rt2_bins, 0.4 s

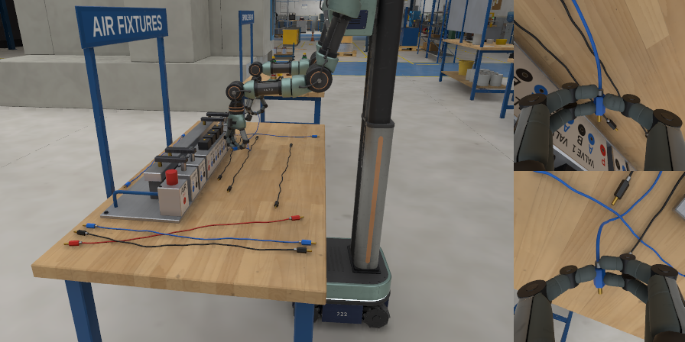R 443 -317 89, 0 0 -100, 85 52 0, 4, tips 0 -12 129, 12 8 130, -12 11 131. L 472 203 72, 0 0 -100, -76 65 0, 6, tips 0 13 130, 12 -9 130, -12 -11 131. Base. Camera 249 1737 584, 9 -93 -37, -100 -9 -1

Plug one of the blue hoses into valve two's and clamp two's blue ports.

0 129 169 144 128 128 215 255 128 128 128 128 128 128 128 128 128 122 128 137 128 128 45 255 128 127 127 128 129 127 128 129 127 128 128 128
